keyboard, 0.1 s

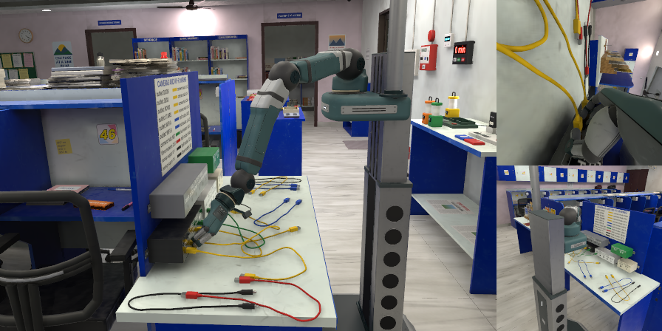R -175 502 1094, -73 68 6, -7 1 -100, 11, tips 18 28 106, 18 65 107, 7 43 71. Base. Camera 546, -1 24 97, 100 3 0

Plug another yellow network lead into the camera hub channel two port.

> d4 r5 s1 middle 0 0 1 B 0 0 0.1
